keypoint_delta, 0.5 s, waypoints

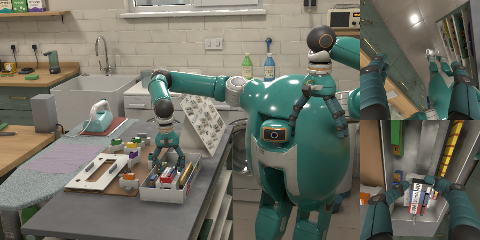R -70 686 1559, 4 100 0, 100 -4 -2, 40, tips 0 -31 145, 12 17 144, -12 37 147. L 349 399 1135, 0 100 0, -72 0 69, 126, tips 0 75 145, 12 -74 147, -12 -74 147. Base. Camera 1647, -1 30 95, 100 5 0

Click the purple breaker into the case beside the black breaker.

R465464545465500544530498454t500480500i500534503m500514499 L500500500
